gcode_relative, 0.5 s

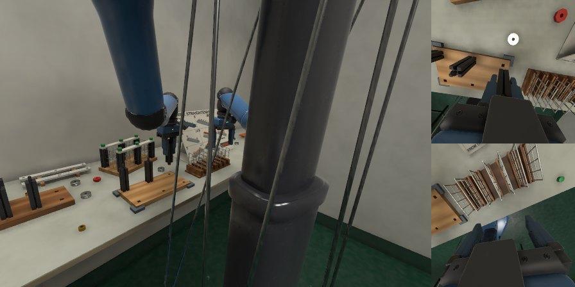R 406 -271 164, 0 0 -100, 0 -100 0, 94. L 485 -35 130, 0 0 -100, 26 -97 0, 28. Base. Camera -306 280 439, 77 -56 -30, -57 -82 7

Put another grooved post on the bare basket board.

T2 G91 G1 X-0.3 Y0.2 Z-8.9 A0.0 B0.0 C0.0 S0.0
